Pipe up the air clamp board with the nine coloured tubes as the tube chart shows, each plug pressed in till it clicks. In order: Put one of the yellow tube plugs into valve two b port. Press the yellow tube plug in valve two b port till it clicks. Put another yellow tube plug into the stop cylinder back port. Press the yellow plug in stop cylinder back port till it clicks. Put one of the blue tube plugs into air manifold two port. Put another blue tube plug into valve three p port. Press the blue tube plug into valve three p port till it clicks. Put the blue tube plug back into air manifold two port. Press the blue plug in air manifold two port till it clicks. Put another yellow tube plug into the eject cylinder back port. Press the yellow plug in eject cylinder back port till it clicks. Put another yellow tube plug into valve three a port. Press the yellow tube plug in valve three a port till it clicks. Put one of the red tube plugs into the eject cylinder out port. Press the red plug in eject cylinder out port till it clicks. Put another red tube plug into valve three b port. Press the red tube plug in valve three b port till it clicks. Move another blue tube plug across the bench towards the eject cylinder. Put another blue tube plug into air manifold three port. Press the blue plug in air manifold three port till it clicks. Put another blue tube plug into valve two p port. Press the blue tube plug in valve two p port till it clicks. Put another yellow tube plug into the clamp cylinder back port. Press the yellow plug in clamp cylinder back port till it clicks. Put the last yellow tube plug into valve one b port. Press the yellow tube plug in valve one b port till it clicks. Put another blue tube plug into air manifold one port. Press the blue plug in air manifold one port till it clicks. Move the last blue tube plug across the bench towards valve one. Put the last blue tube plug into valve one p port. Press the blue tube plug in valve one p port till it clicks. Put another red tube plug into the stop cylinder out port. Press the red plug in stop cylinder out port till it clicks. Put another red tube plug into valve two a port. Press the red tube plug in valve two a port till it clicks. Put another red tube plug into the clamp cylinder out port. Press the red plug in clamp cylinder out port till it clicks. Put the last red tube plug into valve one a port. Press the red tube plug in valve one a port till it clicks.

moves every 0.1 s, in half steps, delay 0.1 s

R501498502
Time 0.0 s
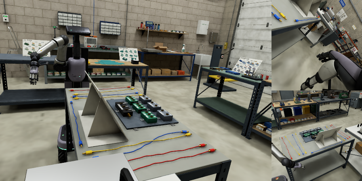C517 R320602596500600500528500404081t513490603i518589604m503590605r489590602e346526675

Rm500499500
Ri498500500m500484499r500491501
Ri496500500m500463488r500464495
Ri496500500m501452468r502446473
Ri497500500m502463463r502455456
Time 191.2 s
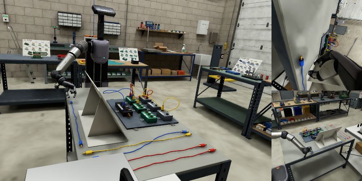C517 R398615561528567431593499538011t513522605i513556605m505536562r492534555e389539636

R499546503
R499528503
R501516502
hold
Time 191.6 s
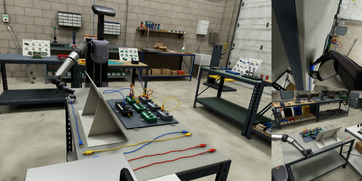C517 R398623561529567431592499538011t513522605i513556605m505536562r492534555e386548636

hold
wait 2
Rt500506500i500495500
hold
R502498504498500501500i500495500
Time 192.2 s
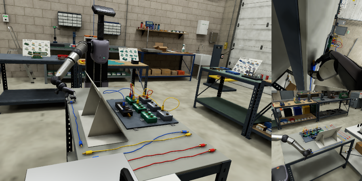C517 R398624561529567431593499538010t513523605i513556605m505536562r492534555e385549636

Rt500505500i500495500
Rt500502499i500498499
Rt501506498i501494498m500500499r500500499
Rt501510496i502491496m500500497r500500497
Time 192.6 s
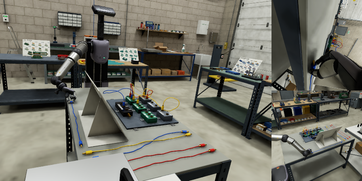C517 R398624562528567431593500538004t512528605i513551606m505536562r492534555e386548636

Rt501512496i502489496
R498488505t501512496i502489496
R496472514t501512496m500500497r500500498
R488456533i501489496r500500498
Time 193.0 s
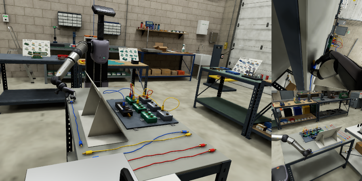C517 R398623562528567431593500538002t513529604i514550605m505536560r492534553e386548636

R480448560m500500497r500500498
R470448588m500500497r500500498
R461450614
R456456630m500500498r500500498
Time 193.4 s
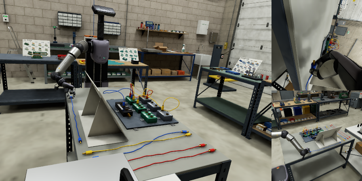C517 R395616570528566431593500538002t513529604i513550605m505537556r492534550e390535636

R453464638m500500498r500501498
R455472642
R456480643
R457486645m500501499r500501499
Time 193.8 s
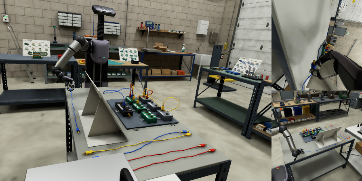C517 R387610592528566431593500538002t513529604i513550605m505537554r492535548e392522638

R457492645
R461496636
R468498619
R476498595
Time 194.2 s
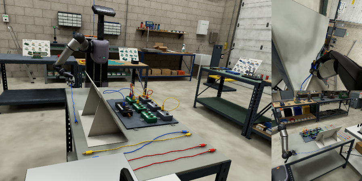C517 R380608616528566431593500538003t513529604i513550605m505538553r492536547e389518639

R482498568
R488498545
R493500529
hold
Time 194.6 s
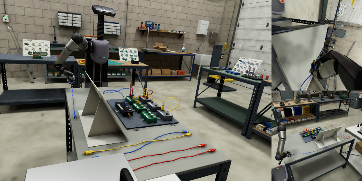C517 R376608629528566431593500538003t513529604i513550605m505538553r492536547e386518639

hold
hold
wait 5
B500502500
B500507500
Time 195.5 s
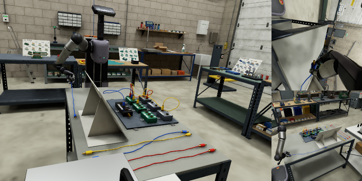C517 R375608630528567431592500538003t513529604i513550605m505538553r492536547e386519639

R503500501 B500515500
R505498502 B500523500
B500531500
B499538500
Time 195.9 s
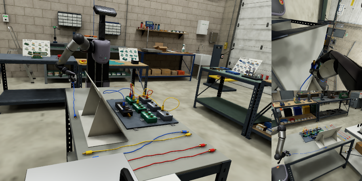C517 R380609632529566431592500538003t513529604i513550605m505538553r492536547e391519641

B499545500
B500550500
B500555500
B499560500
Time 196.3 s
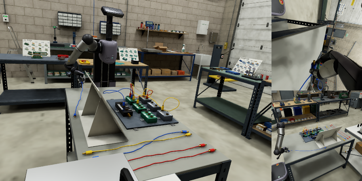C517 R398608640528566431592500538003t513529604i513550605m505538553r492536547e409519648

B499565500
B499568500
B500570500
B500571500
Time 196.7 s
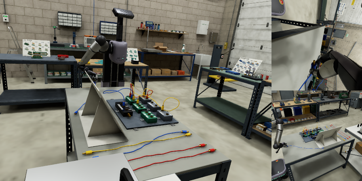C517 R423608651528566431592500538003t513529604i513550605m505538553r492536547e434519659

B499571500
B499571500
B499570500
B500568500
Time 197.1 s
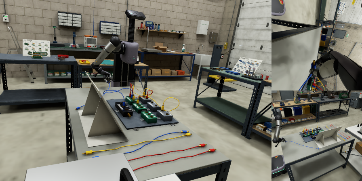C517 R452608662528567431592500538003t513529604i513550605m505538553r492536547e462519671

B500564500
B499560500
B499556500
B499551500
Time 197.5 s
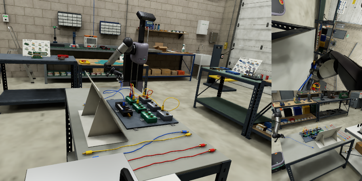C517 R478608673528567431593500538003t513529604i513550605m505538553r492536547e488519682

B500545500
B500538500
B500531500
B500524500
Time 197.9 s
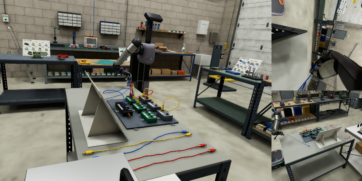C517 R497608681528566431593500538003t513529604i513550605m505538553r492536547e507519689

B500516500
B500508500
hold
hold
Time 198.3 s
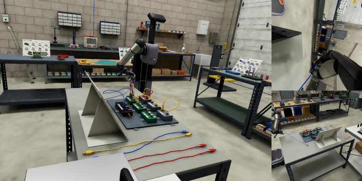C517 R504608684528567431593500538003t513529604i513550605m505538553r492536547e514519692

hold
hold
hold
R496482497
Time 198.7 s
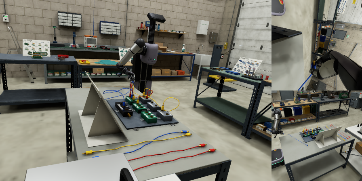C517 R503608684528567431593500538003t513529604i513550605m505538553r492536547e514519692

R486468491500502500500
R473468483500516500500
R463482477500534500500
R463504477500552500500
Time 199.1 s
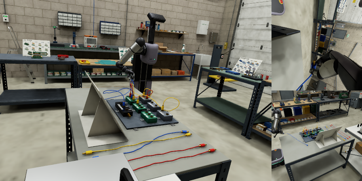C517 R501605682527567430593500536003t513529604i513550605m505538553r492536547e514516693

R472520481500564500500
R484530488500570500500
R494536492500572500500
R500540496500572500500
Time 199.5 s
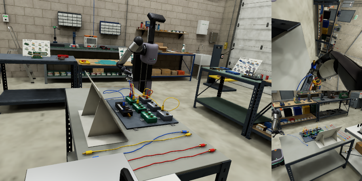C517 R495607679502567425600500503003t513529604i513550605m505538553r492536547e509515694

R501546497500570500500
R502550499501560502500
R502552499501546502500
R502548499
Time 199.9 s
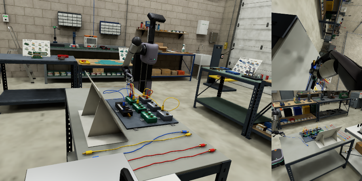C517 R494615678473567431593500463003t513529604i513550605m505538553r492536547e505517693

R500542500
R501528502500504500500
R501516502
hold
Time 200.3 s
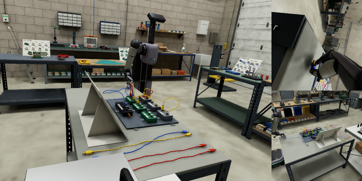C517 R493622678465567434588500453003t513529604i513550605m505538553r492536547e503523692

hold
R501500502
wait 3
Rt501506498i501494498
R503498501498500501500t501500500i500499500
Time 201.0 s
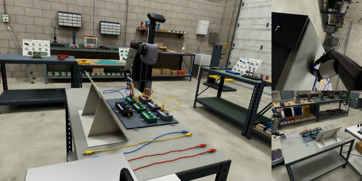C517 R494623678465567434588500453003t513529604i513550605m505538553r492536547e502524691

Rt500498500i500502500
Rt500497500i500503500
R501498502498500501500t500497500i500503500
R501496502
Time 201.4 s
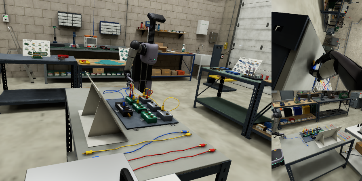C517 R494623678464566434588500453007t513526604i513553605m505538553r492536547e502524691

R501484502
R501466502t500499500m500500501r500500501
R501446502t500499500m500500502r500499502
R503434501t500498500i500501500m500500503r500499504
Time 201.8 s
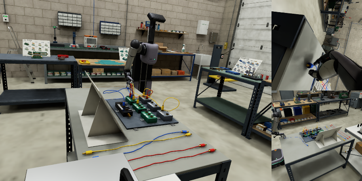C517 R494620678464566434588500453009t513524604i513554605m505538553r492536548e503523692

R503434501m500500504r500499505
R501440502i500501500m500499506r500499505
R501456502r500499504
R500470500m500501503
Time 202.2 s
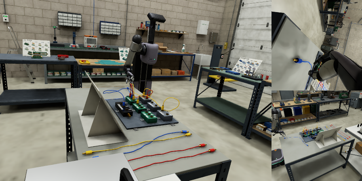C517 R494610678464566434588500453011t513523604i513556605m505537559r492534553e506512695

Rm500500502r500500502
Rm500500502
hold
hold
R503478501
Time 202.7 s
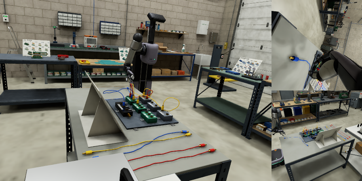C517 R494607678464566434588500453011t513523604i513556605m505537562r492534555e507508696

R503458501
R500446496504500498500
R498460496
hold
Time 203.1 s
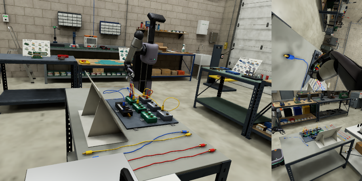C517 R494601677465567434588500453011t513523604i513556605m505537562r492534556e510503699

hold
R500498500
hold
hold
R502492499500498500500
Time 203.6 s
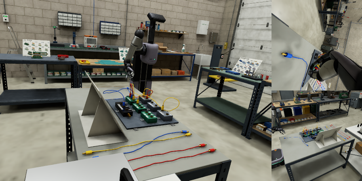C517 R493600677465567435588500453011t513523604i513556605m505537562r492534556e511500701

hold
hold
hold
R501498502
